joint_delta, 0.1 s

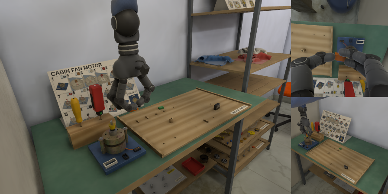R joints 97 19 -112 109 -69 0 88, 667 11 185, 1 0 -100, -1 100 0, 16, tips 0 -23 159, 15 7 159, -15 24 161. Torso joints 898. Base. Camera 193 267 445, 78 -50 -39, -56 -82 -7

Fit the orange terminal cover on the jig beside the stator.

R471484477493526473458485t500504498i500500500m500494498 T496 B500500500
